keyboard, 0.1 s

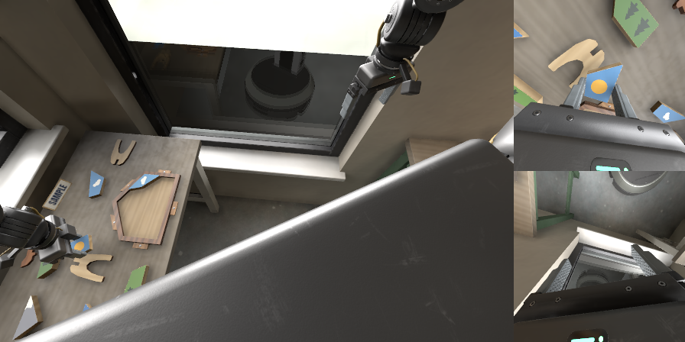R 274 450 428, 0 100 0, -92 0 -40, 110. L -521 710 130, 0 100 0, -52 0 85, 47. Base. Camera 777, 0 88 47, 100 0 0

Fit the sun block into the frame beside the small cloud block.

L> d15 w24 q10 x9
